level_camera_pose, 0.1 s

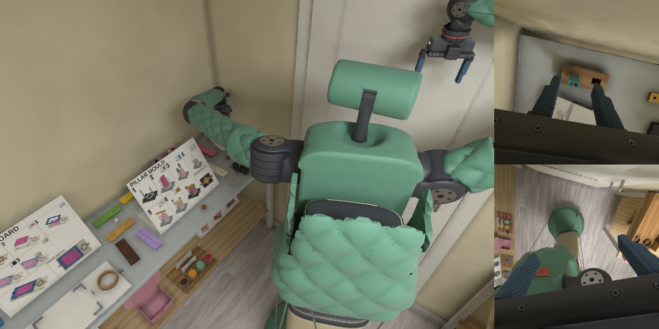R 570 506 900, 0 100 0, 98 0 -21, 110. L -187 1175 1666, 13 98 15, 77 0 -64, 44. Base. Camera 1289, -3 69 72, 100 4 0
R642627475500600500598500479110 L453794667513598515577500436044 B500500500

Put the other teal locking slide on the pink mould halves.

L453794666513598516577500436047
